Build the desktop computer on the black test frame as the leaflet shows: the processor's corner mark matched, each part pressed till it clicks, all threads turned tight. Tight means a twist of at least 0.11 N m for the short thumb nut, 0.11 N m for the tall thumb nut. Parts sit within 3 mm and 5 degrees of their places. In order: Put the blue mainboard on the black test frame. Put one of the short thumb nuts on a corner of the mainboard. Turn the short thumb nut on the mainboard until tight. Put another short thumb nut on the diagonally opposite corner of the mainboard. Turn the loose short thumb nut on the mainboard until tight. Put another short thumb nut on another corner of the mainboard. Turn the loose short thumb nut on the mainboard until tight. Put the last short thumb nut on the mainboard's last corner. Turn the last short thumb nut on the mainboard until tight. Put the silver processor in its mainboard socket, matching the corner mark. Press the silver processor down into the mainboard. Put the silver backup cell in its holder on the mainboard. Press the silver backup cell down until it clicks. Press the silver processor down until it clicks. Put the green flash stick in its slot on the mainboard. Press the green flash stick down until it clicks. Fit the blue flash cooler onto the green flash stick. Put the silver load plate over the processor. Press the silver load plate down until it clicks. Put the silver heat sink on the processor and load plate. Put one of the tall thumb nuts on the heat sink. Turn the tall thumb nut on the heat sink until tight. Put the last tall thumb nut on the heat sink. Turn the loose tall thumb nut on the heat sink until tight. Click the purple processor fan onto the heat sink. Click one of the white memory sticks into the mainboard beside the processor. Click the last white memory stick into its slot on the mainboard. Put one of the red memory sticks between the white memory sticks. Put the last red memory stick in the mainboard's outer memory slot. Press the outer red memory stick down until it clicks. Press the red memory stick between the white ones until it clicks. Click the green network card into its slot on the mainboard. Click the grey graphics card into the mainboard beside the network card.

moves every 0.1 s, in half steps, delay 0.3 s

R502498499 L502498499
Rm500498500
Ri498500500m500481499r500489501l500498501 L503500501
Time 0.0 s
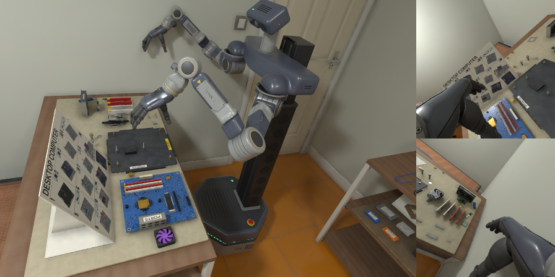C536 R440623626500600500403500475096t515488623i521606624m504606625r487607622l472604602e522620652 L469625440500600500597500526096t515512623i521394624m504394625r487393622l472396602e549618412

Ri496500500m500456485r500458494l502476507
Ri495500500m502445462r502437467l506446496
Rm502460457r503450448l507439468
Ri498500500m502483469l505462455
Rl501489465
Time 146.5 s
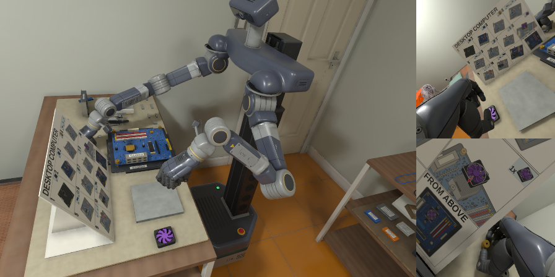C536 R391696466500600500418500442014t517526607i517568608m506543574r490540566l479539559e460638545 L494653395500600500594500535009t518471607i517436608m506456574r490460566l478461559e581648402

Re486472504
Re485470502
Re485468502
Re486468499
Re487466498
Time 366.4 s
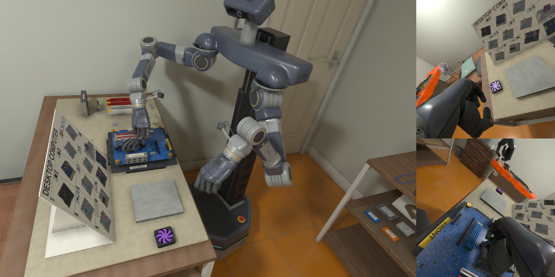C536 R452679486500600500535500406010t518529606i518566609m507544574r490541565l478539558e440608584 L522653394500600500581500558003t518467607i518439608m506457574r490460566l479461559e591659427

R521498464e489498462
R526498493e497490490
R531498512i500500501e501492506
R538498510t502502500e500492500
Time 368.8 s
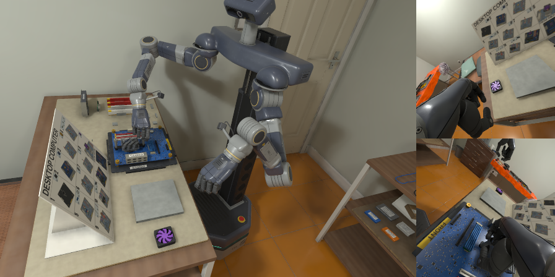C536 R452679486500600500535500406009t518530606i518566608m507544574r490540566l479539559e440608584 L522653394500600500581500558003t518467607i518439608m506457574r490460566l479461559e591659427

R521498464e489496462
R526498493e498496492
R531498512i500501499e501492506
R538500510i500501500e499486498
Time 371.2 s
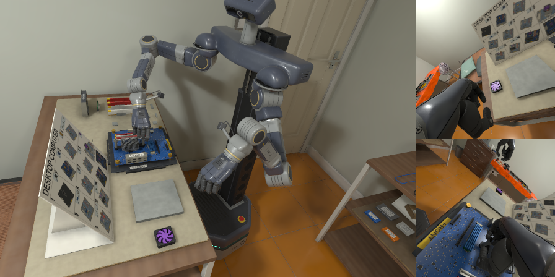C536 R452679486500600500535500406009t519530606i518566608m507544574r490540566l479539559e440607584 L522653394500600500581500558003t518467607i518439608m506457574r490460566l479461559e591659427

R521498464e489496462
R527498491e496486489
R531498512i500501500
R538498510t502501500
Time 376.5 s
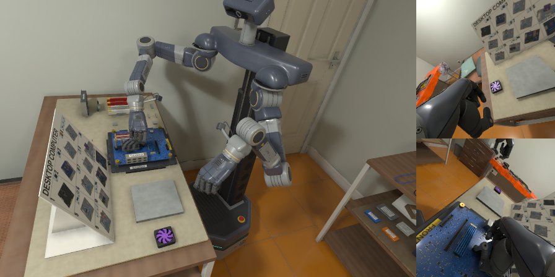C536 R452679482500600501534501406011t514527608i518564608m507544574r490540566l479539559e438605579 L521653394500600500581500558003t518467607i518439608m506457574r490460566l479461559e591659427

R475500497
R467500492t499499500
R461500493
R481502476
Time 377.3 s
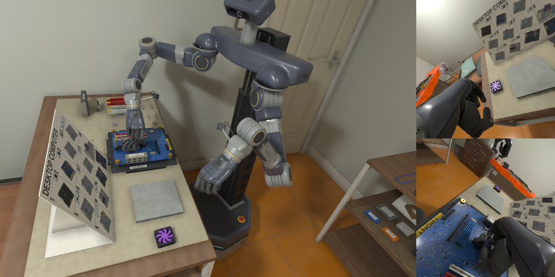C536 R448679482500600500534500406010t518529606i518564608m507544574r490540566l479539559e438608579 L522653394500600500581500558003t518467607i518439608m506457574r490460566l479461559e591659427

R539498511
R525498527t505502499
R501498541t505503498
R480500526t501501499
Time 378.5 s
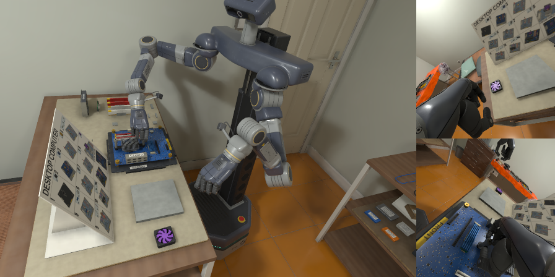C536 R451679485500600500535500406010t518530606i518566608m507544574r490540566l479539559e440607583 L522653394500600501581500558003t518467607i518439608m506457574r490460566l479461559e591659427

R488500479500500500500
R513500460i501495499e488498456
R525498476i500499500e491486470
R528498504i500501500
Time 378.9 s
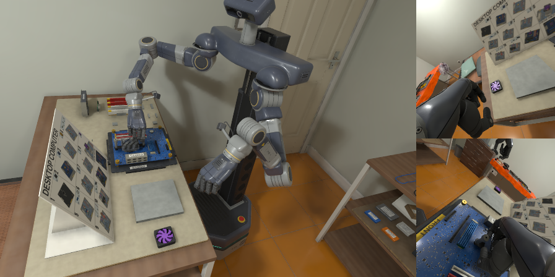C536 R447679485500600500534500406009t518530606i518564608m507544574r490540566l479539559e439608581 L522653394500600500581500558003t518467607i518439608m506457574r490460566l479461559e591659427

R535498512t501501500
R539498511
R526498528t506501499
R507498543t507502498
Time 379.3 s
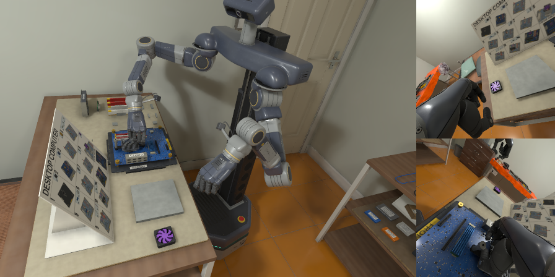C536 R451679481499600500534500406009t514529607i518563608m507544574r490540566l479539559e438605579 L521653394500600501581500558003t518467607i518439608m506457574r490460566l479461559e591659427

R482498525
R475500497t499500500e498502492
R466500490
R456498489i499502501
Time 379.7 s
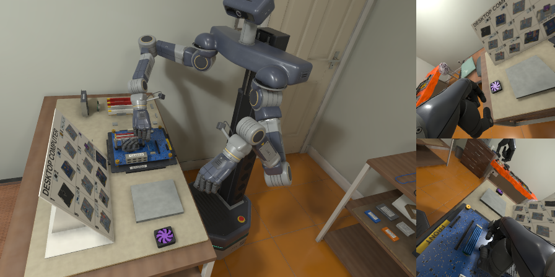C536 R453679487500600500535500406009t519530606i518564607m507544574r490540566l479539559e440606585 L522653394500600500581500558003t518467607i518439608m506457574r490460566l479461559e591659427

R463498466i498503502
R474498445
R485498460i497506503
R522502501i499501500
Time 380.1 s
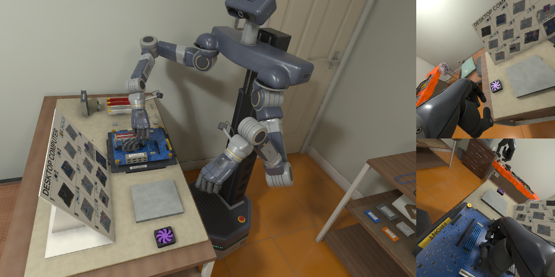C536 R453679486502600502537501407008t518530606i520561606m507544574r490540566l479539559e439607581 L523653394499600500581500558003t518467607i518439608m506457574r490460566l479461559e591659427

R536496513i500499500e500482504
R543496514t502501500i500499499
R527498530t506501500
R510500548t510502499
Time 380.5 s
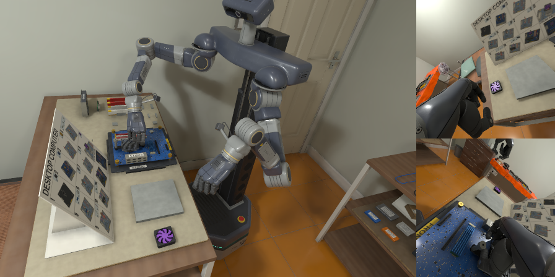C536 R450680480500600500534500406010t514529606i517565608m507544574r490540566l479539559e438605579 L521653393500600501581499558003t518467607i518439608m506457574r490460566l479461559e590659427

R483498526
R475500497t501500500
R468500489t499500500i500499500
R462500490e498506492
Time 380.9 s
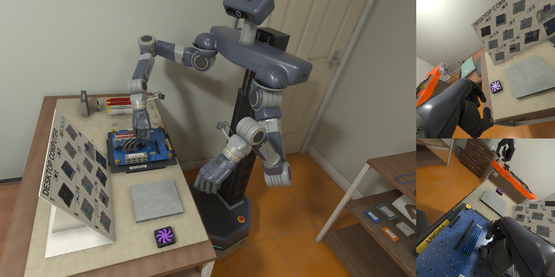C536 R453679487500600500535500406009t518530606i517565608m507544574r490540566l479539559e440606585 L522653394500600500581500558003t518467607i518439608m506457574r490460566l479461559e591659427

R473500474e491496470
R507500461i500495499
R524498478i500499499
R527498507
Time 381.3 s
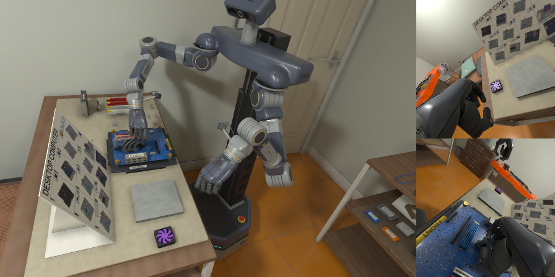C536 R448679484500600500535500406010t518530606i517566608m507544574r490540566l479539559e439607581 L522653393500600501581500558003t518467607i518439608m506457574r490460566l479461559e591659427

R518498522
R512498523500494500500
R505494513500466500500t504501499
R499490503500434500500t501500500e495538473
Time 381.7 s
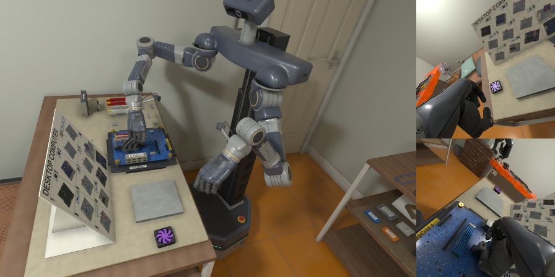C536 R450679481500600500534500406010t514529607i518564607m507544574r490540566l479539559e439606580 L522653394500600500581500558003t518467607i518439608m506457574r490460566l479461559e591659427

R499492498500420500500e490530445
R501496497500418500500e490522433
R503498501500418500500
R504500502500416500500e494504417
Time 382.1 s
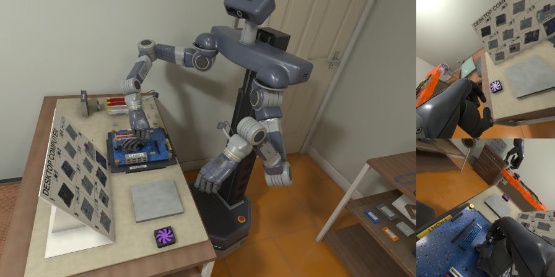C536 R451678483500600500563500423009t518530606i518564607m507544574r490540566l479539559e438612575 L522653394500600500581500558003t518467607i518439608m506457574r490460566l479461559e591659427

R504500502500416500500
R503498501500418500500e503494412
R503498501501418502500
R502500503501424502500e510488424
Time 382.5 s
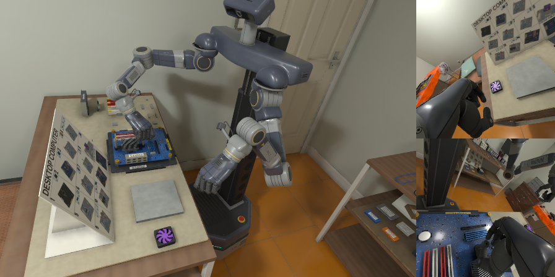C536 R452678483500600500597500475009t518530606i518564607m507544574r490540566l479539559e436614558 L522653394500600500581500558003t518467607i518439608m506457574r490460566l479461559e591659427

R502500503500454500500
R501498502500484500500
hold
hold
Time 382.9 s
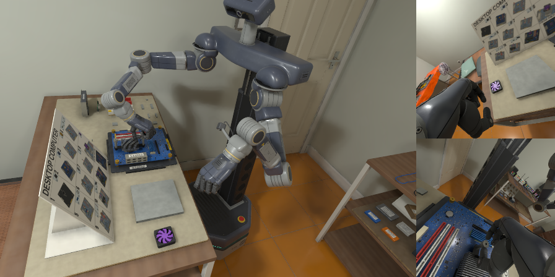C536 R452678483500600500595500532009t518530606i518564607m507544574r490540566l479539559e438612544 L522653394500600500581500558003t518467607i518439608m506457574r490460566l479461559e591660427

hold
hold
Rt499505500i500496501
hold
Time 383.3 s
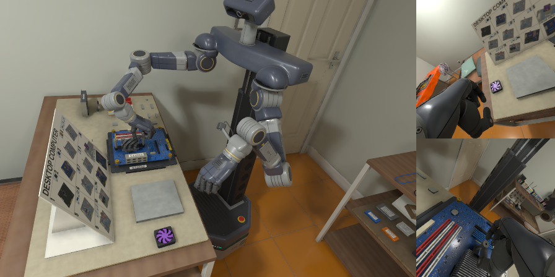C536 R452678483500600500594500535009t518530606i518564607m507544574r490540566l479539559e438612543 L522653394500600500581500558003t518467607i518439608m506457574r490460566l479461559e591660427

Rt500504500i501495500
Rt500498500i501494500
Rt501503497i501494497
Rt502516491i503485490m500500497r500501498l500500498
R499500503t503527483i505478482r500500497
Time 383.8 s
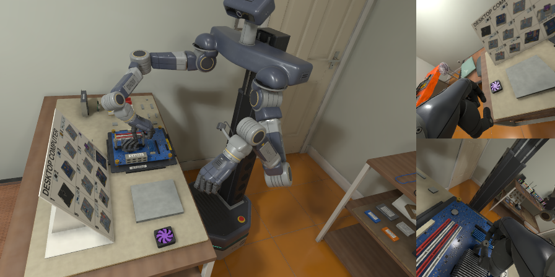C536 R452678483500600500594500535004t517533607i518560608m507544574r490540566l479539559e438612543 L522653394500600500581500558003t518467607i518439608m506457574r490460566l479461559e591660427

Rt504528481i506475479m500500497r500500497l500500497
R499500503500512500500t504529480i506473478m500500497r500500497
R499500503500536500500m500500497r500500497l501501498
R499500503500552500500m500500497r500500497l501501498e493506546
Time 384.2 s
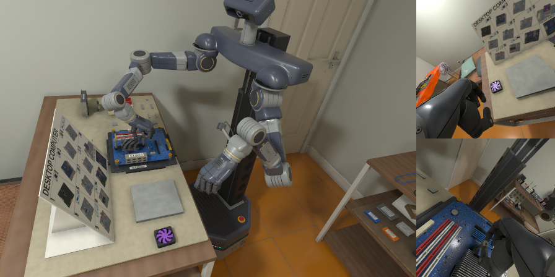C536 R452678483500600500594500535003t518533606i518559608m507544571r490540564l479539558e438612543 L522653394500600500581500558003t518467607i518439608m506457574r490460566l479461559e591660427

R499500503500556500500i506472476m500500497r500500497l500501498
R499502503500556500500
R499502503498556501500m500500497r500501497l500500498e496504556
R501502502498556501500
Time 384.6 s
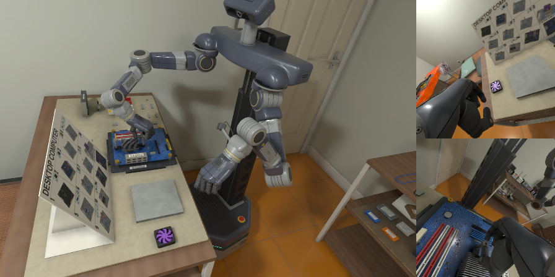C536 R452678483500600500600500507003t517534607i519560609m507544568r490540560l479540555e437613552 L522653394500600501581500558003t518467607i518439608m506457574r490460566l479461559e591659427

R501502502500558500500t507528479m500501497l500501498
R500502500500558500500e503500556
R500502500498556501500r499501499l500501499
R498502501498556501500
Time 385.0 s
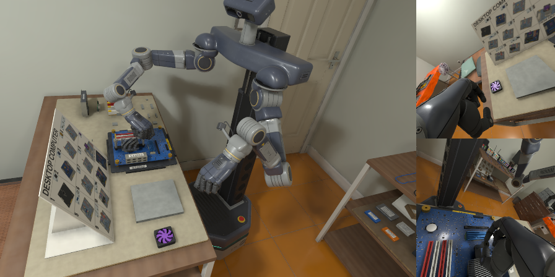C536 R452678483500600500594500466003t513534607i519560609m507544564r490541557l479541553e437614564 L522653394500600500581500558003t518467607i518439608m506457574r490460566l479461559e591660427

R498502501500558500500e506486545
R498500501500558500500t512528479r500502499
R498500501498556501500
R498500501498556501500e504456526
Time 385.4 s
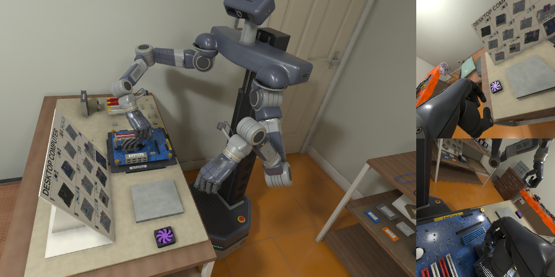C536 R452678483500600500571500430002t511535606i519560609m507545563r490542556l478542551e438612575 L522653394500600500581500558003t518467607i518439608m506457574r490460566l479461559e591659427

R498502501500558500500
R499502503501556502500
R498502504501552502500
R498502504502544499500t514528478i506472477e501450486
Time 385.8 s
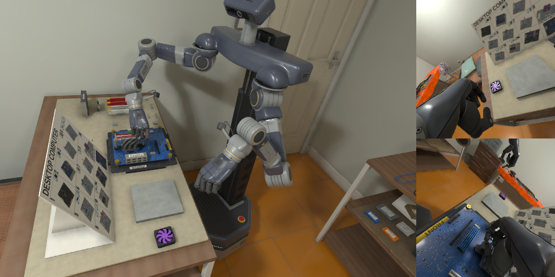C536 R451678483500600500536499407002t510535606i520560609m507545563r490543555l478542551e439603581 L522653394500600500581500558003t518467607i518439608m506457574r490460566l479461559e591659427

R499502503502526499500
R499502503500510500500
hold
hold
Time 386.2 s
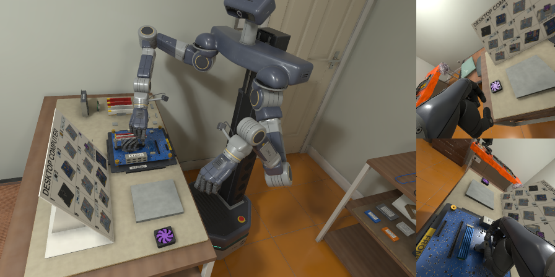C536 R451678483500600500503500400002t509535606i519560609m507545563r490543555l478542551e439593579 L522653394500600501581500558003t518467607i518439608m506457574r490460566l479461559e591659427

Rt516528477
R498502504
hold
hold
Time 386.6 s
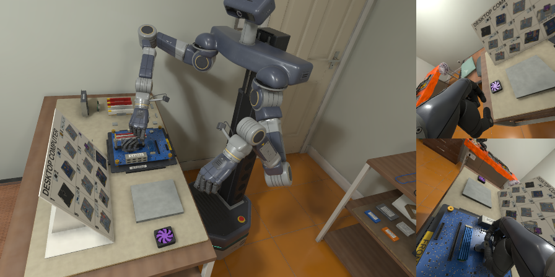C536 R451678483500600500501500400002t509535606i519560609m507545563r490543555l478542551e439593579 L522653394500600500581500558003t518467607i518439608m506457574r490460566l479461559e591659427

hold
Rt511520487i503480487
Rt503505498i501494498
Rt500499500i500501500
Rt500497500i500503500
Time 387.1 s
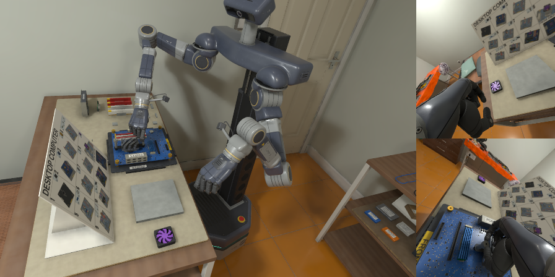C536 R451678483500600499501499400002t511535607i519560609m507545563r490543555l478542551e439593579 L522653394500600500581500558003t518467607i518439608m506457574r490460566l479461559e591659427

Rt500496501i499504500
Rt501495500i499504500m500500501r500499501l500500501
Rt504497500i499503499m500499505r500498504l501498503
Rt505499499i499501499m500498507r500497505l501497504
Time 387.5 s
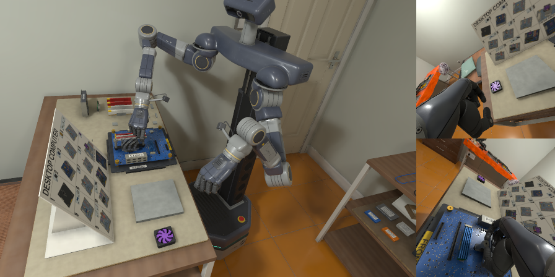C536 R451678483500600500500500400006t511532607i519562609m507545563r490543555l478542551e439593579 L522653394500600500581500558003t518467607i518439608m506457574r490460566l479461559e591659427

Rt504500500m500499507r500499506l500499504
Rt503501500m500500506l500500503
Rr500500502l500500503
Rm500500503r500500502
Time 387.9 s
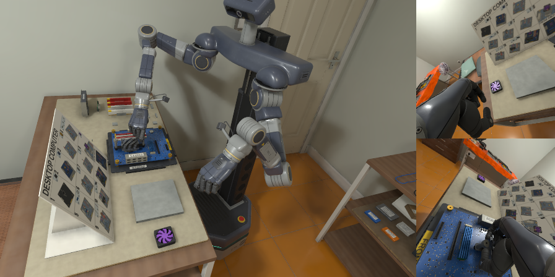C536 R451678484500600500500500400010t515529606i518565608m507543570r490540561l478539555e439593579 L522653394500600500581500558003t518467607i518439608m506457574r490460566l479461559e591659427

Rr500500502
R501496502r500500502l501500501
R503486501r500500502l501500501
R503476501
R501472502
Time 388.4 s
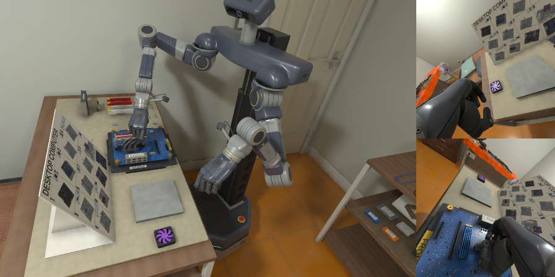C536 R451678484500600500500500400009t517530607i518565608m507543574r490541564l478539558e439593579 L522653394500600500581500558003t518467607i518439608m506457574r490460566l479461559e591659427

R501476502
hold
R503496501
hold
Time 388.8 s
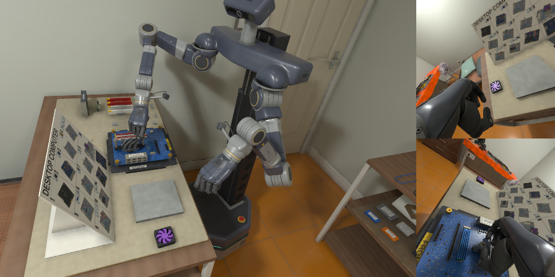C536 R451673484500600500500500400009t517530607i518565608m507543574r490541566l479539559e440590581 L522653394500600500581500558003t518467607i518439608m506457574r490460566l479461559e591659427

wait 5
Lt500505506i499494508m500499507
Lt500519515i500479516m499492527
Lt499534517i502465516m499466546
Lt500535511i505466507m498444542
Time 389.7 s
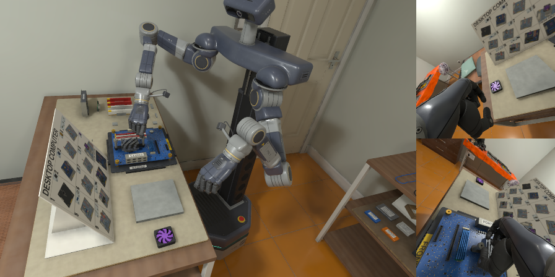C536 R451672483500600500500500400009t517530607i518565608m507543574r490541566l479539559e440590581 L522653394500600500581500558005t518468608i518437611m506457575r490460566l479461559e591659427

Lt498526502i506481500m502448522
Lt498513498i504491498m502468504
Lm502487499
hold
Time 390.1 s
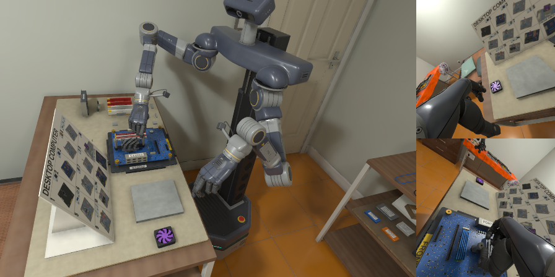C536 R451672483500600500500500400009t517530607i518565608m507543574r490541566l479539559e440590581 L522653394500600500581500558089t517507625i522398626m505406626r490460566l479461559e591659427

R501494502 L497502499t499494501i501506501m500506500
R499484503 L489508493500502500500t500486501i501512500m500512500
R497468507500502500500 L474520483500506500500t500492501m500512500
R489446521500510500500e514498538 L451536469500510500500t500496500i500505498m500505500
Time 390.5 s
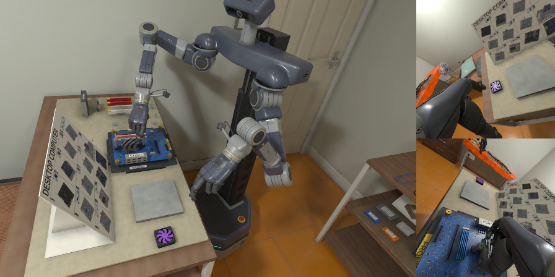C536 R451672483500600500500500400009t517530607i518565608m507543574r490541566l479539559e440590581 L522653394500600500581500558096t515510624i523398626m506395625r490460566l479461559e591659427

R476436542500520500500e523512570 L434550456500514500500t500497500m500504500
R460452569500534500500e535526589 L422556449498516501500t500490501i500502501m500504500r500500499
R445474591500546500500e548514592 L420560448498516501500t499500500i500500501m500501500r500499500
R436484604500552500500e561490589 L423564450498516501500t500501500m500501500
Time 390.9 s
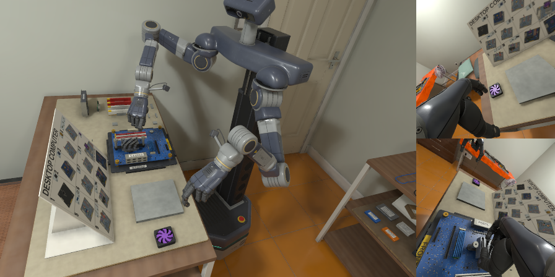C536 R448661488500600500492500400009t517530607i518565608m507543574r490541566l479539559e444589590 L511661387500600501585499552078t515500625i524408625m506406625r490460566l479461559e586659425

R436484606500554500500e568476578 L434566456497514502500i500500499
R436484606500556500500e570478570 L455568468497508502500
R436484606500556500500e569476557 L476562484498504501500r500501500
R436484604502552499500e560486546 L492544495i500499500
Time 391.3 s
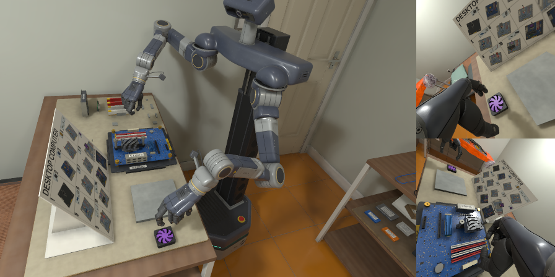C536 R435657510500600500456500410009t517530607i518565608m507543574r490541566l479539559e457589610 L495675376500600501591499542074t515498625i524409626m506409625r490459566l479461559e578657421

R445486591502546499500e547516539 L500524500
R460490566501534502500e530522526 L500508500
R476494538501520502500e516504511
R490496515e504500502
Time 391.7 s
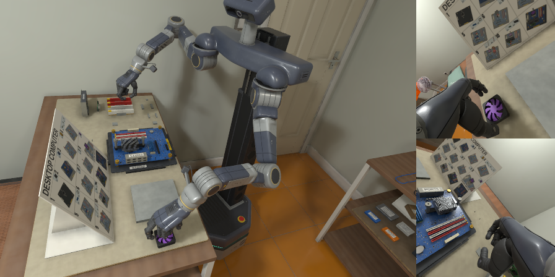C536 R422653532501600500424500435009t517530607i518565608m507543574r490541566l479539559e471588621 L491685374500600500592500540074t515498625i524408625m506409625r490460566l479461559e577659423

R499498503e499498498
Re496498498
R503500501500500500500
hold
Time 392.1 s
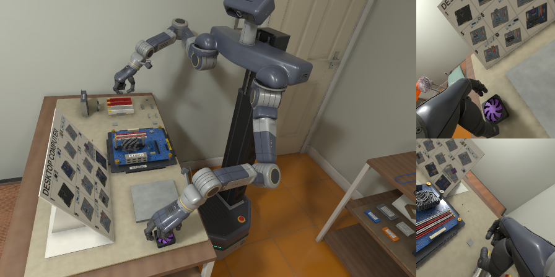C536 R418653537500600500419500442009t517530607i518565608m507543574r490541566l479539559e474588623 L491685374500600500592500540074t515498625i524408625m506409625r490460566l479461559e577659423

hold
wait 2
L503502501
L503506501
L501514502
